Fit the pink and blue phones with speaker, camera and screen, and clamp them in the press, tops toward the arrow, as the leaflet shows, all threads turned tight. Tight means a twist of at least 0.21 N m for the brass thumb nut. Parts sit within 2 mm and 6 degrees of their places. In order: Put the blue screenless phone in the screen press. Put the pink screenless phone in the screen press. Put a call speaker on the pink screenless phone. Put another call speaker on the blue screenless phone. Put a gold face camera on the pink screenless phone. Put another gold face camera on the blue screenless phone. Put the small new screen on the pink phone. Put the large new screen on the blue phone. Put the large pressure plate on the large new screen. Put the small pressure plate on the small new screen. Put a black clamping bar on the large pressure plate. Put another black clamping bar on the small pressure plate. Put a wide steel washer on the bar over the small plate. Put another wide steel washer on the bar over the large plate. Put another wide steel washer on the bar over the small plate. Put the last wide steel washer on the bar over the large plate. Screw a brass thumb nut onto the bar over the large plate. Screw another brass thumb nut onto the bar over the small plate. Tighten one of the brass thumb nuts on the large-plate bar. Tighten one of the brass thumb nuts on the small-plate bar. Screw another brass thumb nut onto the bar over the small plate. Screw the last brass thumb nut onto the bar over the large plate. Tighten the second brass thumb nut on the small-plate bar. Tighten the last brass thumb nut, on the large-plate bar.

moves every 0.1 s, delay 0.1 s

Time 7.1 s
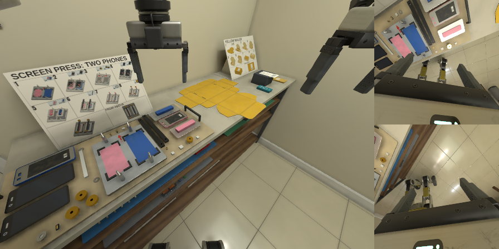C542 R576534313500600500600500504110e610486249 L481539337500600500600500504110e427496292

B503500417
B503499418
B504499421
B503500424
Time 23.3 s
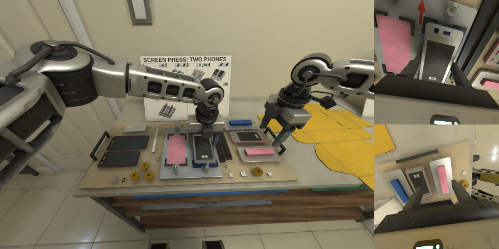C542 R569581325500600500505500400072e618525272 L513597327500600500600500504074e448522304

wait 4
L500500499497500494500
L500500498495500489500
L499500501496500491500
L500500503499500496500
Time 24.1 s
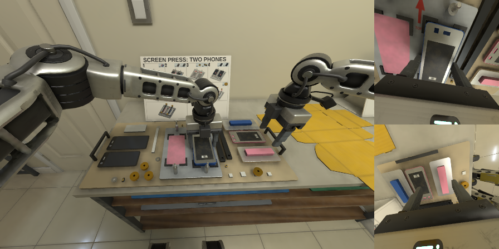C542 R569582325500600500505500400072e618525272 L513597326508600496600492504074e444524304

L501502503503500500500
L500503501505499500500
L497502500504500500500
L495501499502500501500
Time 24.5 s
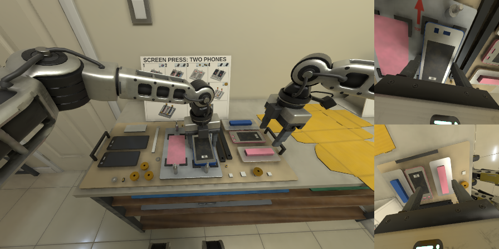C542 R569581325500600500505500400072e618525272 L514598327511599499599489505074e442524304

L497503499500500507500
L497506499500500512500
L497505499500500510500
hold
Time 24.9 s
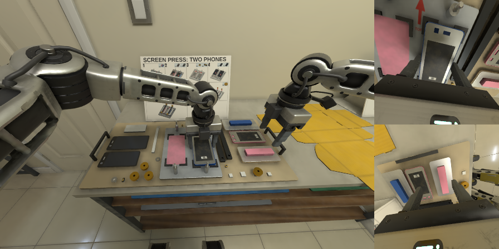C542 R569582325500600500505500400072e618525272 L513599327503600500600497504074e446524304

hold
L497502499500500501500
L500500500500500500500
hold
hold
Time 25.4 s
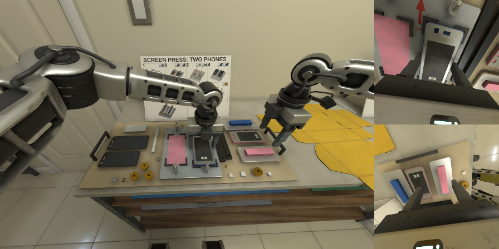C542 R569582325500600500505500400072e618525272 L513599327501600500600499504074e448524304

hold
L499500500500500500510
L499500500500500500508
hold
hold
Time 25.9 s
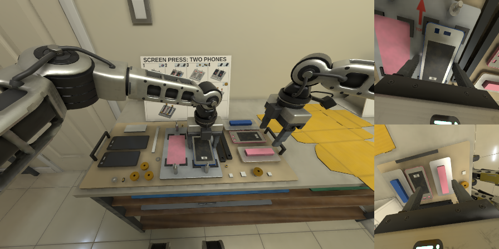C542 R569581325500600500505500400072e618525272 L513599327501600500600499504082e447524304

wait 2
L499489499500500501500
R500500502 L497477498
R496501511 L490463498
R492502521 L479457497
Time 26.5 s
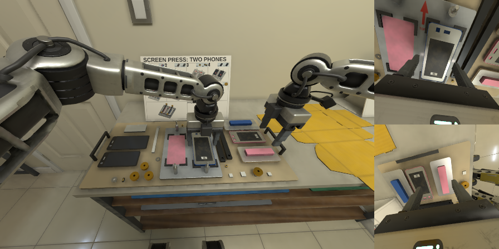C542 R568582326500600500504500400072e618525273 L512593326500600500600500504082e447521304

R488507531 L461466495
R486513536 L446480493
R489522528 L439488492e443488485
R494526516 L438490491e443490480
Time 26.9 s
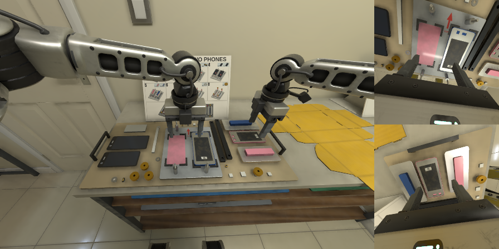C542 R563586339500600500505500400072e611525282 L494580324500600500600500504082e430513300

R498523507 L438491490e444495476
R499516503 L437492491e445499471
R500509500 L436492492
L437491491
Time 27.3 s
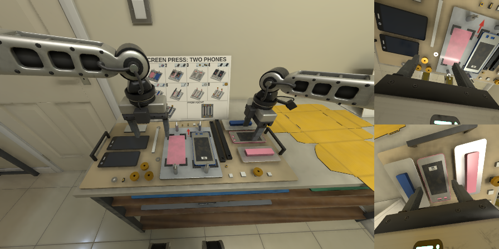C542 R562594342500600500505500400072e608528286 L468576320501600501600499504082e406510290

L440492492
L445493493
L453494494e472506468
L462495495
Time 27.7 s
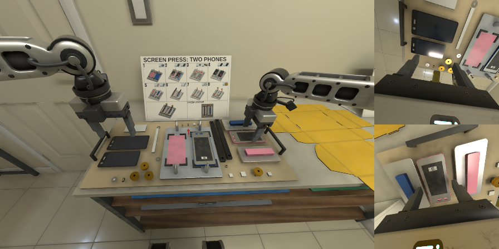C542 R562595342500600500505500400072e608529286 L443572316501600500600499504082e387513274

L473497496
L482498498
L491499499
hold
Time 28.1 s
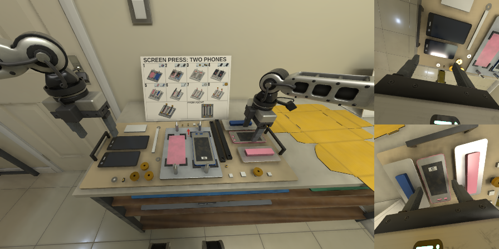C542 R562595342500600500505500400072e608529286 L433571315500600500600500504082e381516265

hold
hold
R499505505
R497509511
R497510513
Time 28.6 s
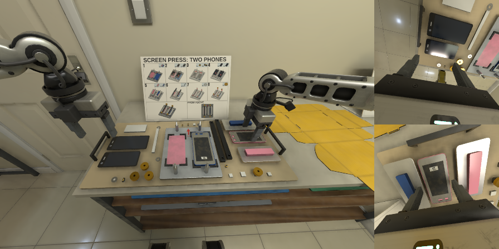C542 R562596343500600500504500400072e607529287 L433571315500600500600500504082e380516265

R497507512
R498503512
R499501510
R501501503
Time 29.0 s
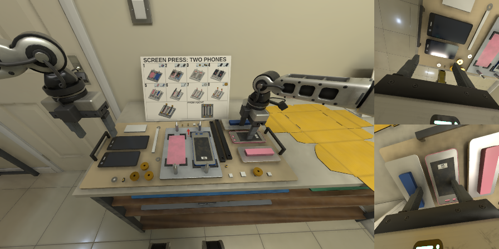C542 R561598348500600500504500400072e604531291 L433571315500600500600500504082e380516265

R501500495
R502500488
R502500484
R502500485
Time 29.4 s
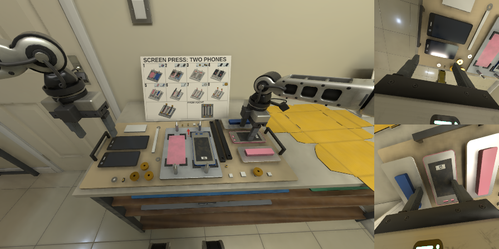C542 R562599345500600500505500400072e605531290 L433571315500600500600500504082e380516265

R501501490
R501504495
R500507498
hold
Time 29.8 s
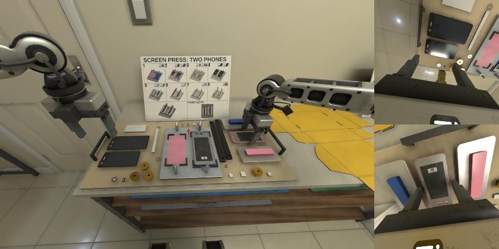C542 R562600342500600500505500400072e608531287 L433571315500600500600500504082e380516265

hold
hold
R500500500500500500489
hold
